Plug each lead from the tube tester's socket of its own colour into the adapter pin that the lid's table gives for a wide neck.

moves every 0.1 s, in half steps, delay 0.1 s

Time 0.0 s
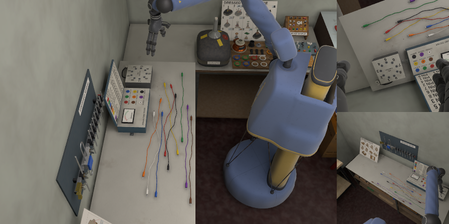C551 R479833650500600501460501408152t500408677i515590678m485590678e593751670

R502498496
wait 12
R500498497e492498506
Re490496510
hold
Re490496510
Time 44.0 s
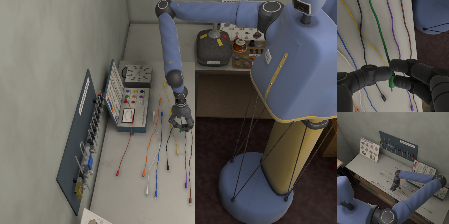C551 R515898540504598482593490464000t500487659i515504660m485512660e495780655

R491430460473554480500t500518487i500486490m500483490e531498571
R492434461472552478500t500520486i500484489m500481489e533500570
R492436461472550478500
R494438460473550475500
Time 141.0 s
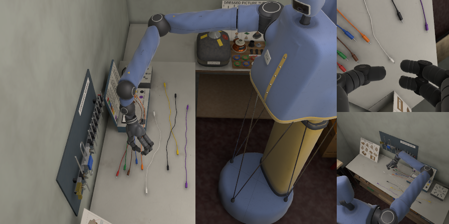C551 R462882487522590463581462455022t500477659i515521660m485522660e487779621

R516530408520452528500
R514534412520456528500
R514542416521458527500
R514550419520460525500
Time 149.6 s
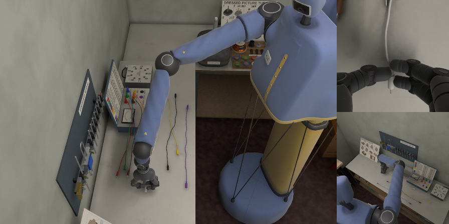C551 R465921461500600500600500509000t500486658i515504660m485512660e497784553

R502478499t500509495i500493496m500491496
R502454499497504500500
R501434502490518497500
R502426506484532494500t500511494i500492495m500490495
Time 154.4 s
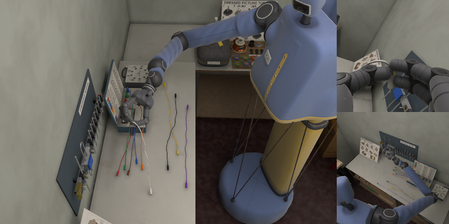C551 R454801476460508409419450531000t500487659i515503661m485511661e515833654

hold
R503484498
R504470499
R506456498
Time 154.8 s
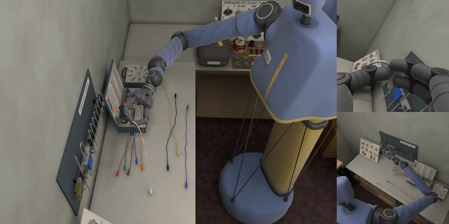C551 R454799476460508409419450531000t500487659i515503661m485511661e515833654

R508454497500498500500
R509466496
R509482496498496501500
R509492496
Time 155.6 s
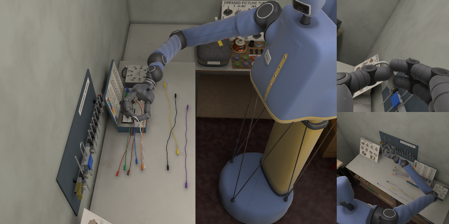C551 R457791475463506407419450530000t500487659i515503661m485511661e512830653

R510498497497498500500
R510498497497498500500
R510500497497496502500
R510508510497498500500
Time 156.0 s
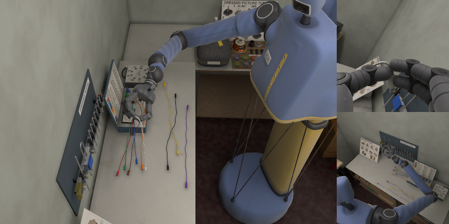C551 R459791475465504407418450529000t500487659i515503661m485511661e513831653

R510522527497500495500
R509538550494502492500e539516555
R504552568495504489500
R500564583492506486500t500512493i500492494m500489494
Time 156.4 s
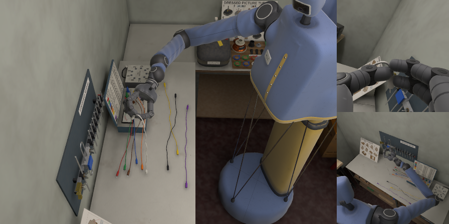C551 R460798483464502407416455531000t500487659i515503661m485511661e518834660

R500572590490508483500t500511494i500492495m500490495
R498574594490510483500t500511493i500491494e579526584
R497572593490512483500t500513491i500490493m500488493e578518582
R497572593488512484500t500515490i500488492m500486492e580512578
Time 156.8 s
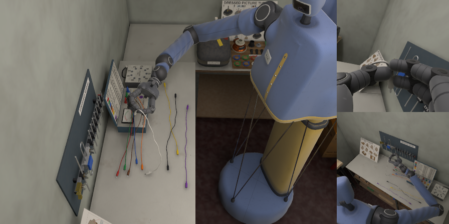C551 R459813503458501409414468539000t500487659i515503661m485511661e533840677

R498572594488514484500t500517489i500487491m500485492
R498572597490514485500t500515490i500488492m500486493
R497570596491514484500t500517489i500487491m500485492
R497570596492514486500t500519487i500485490m500483490e572492564
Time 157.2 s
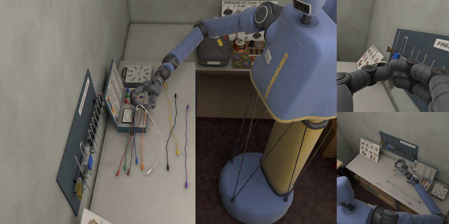C551 R458829524450500413415482549000t500487659i515503660m485511660e550842693

R497570596492514489500t500521485i500484488m500482489e570488561
R496572598493516490500e568486557
R495570597493516490500e564484553
R497568596494514492500i500484489
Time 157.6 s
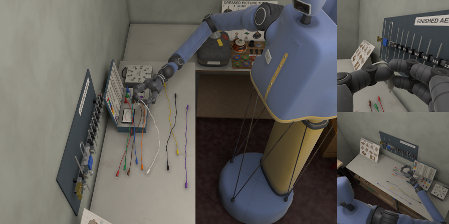C551 R456845546441500419419492559000t500488659i515503660m485510660e565839706

R495568597495514493500
R496572598495512493500
R496570598497512495500
R493570598499512496500t500519486i500485489m500483490e538476532
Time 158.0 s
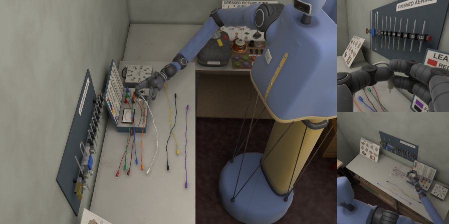C551 R455860567434501425425499566000t500488659i515503660m485510660e577836715

R494572595500510497500e531478527
R493574593502508499500e529484521
R495578589502508499500t500516489i500488492m500485492e529494514
R493580581t500518488i500486491m500484491e523504505
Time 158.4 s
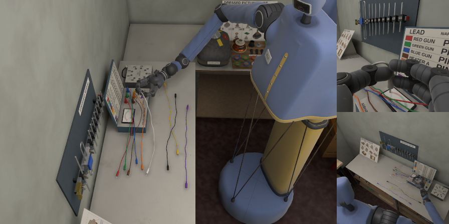C551 R453876588430503429429500570000t500487659i515503660m485510660e585831721

R493580566500506500500t500516489i500488492m500486492e518514497
R494570543t500514491i500489493m500487494e512524489
R496562525t500512492i500491494m500489494
R498546511
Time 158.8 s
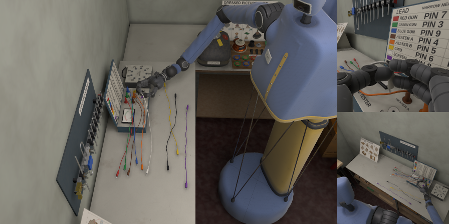C551 R451893601428503431431500572000t500487659i515503660m485511661e588833721

R501530504t500510494i500492495m500490495
R503512500
hold
hold
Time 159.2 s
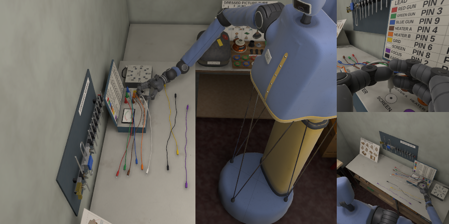C551 R451899602427503431431500573000t500487659i515503661m485511661e589837718

R500496497502500499500
hold
R502496499
hold
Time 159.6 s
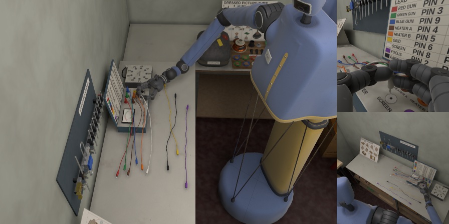C551 R451899602427504431431500573000t500487659i515503661m485511661e589837718

hold
R502496499
R500496500
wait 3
R504498499
R504502499503500500500
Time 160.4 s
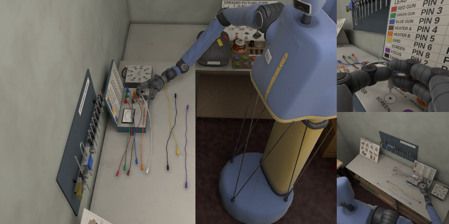C551 R451899603427504431431500573000t500487659i515503661m485511661e589837719

R506506501
R506508501506500501500
R504508499
R500506497503500500500
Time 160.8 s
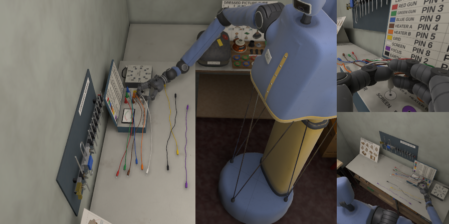C551 R451901603427505431431498573000t500487659i515503661m485511661e589837719

R498506494
R497504495
R498506497
R502506499
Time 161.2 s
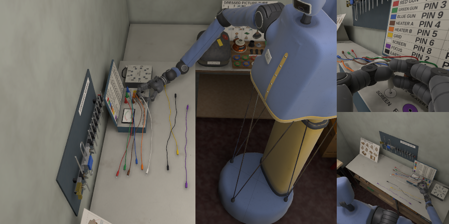C551 R451902602427506431431497573000t500487659i515503661m485511661e589838718

R503506498
R503504498
R502506499t500513492i500491494m500488494
R503506500t500515490i500489492m500487493
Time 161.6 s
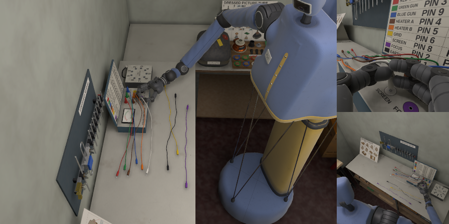C551 R451904602427505431431497573000t500487659i515503661m485511661e589839717

R503508498t500517489i500487491m500485492
R503508498t500518487i500486490m500484490
R502510499t500520486i500484489m500482490
R503514500t500521485i500484488m500481489
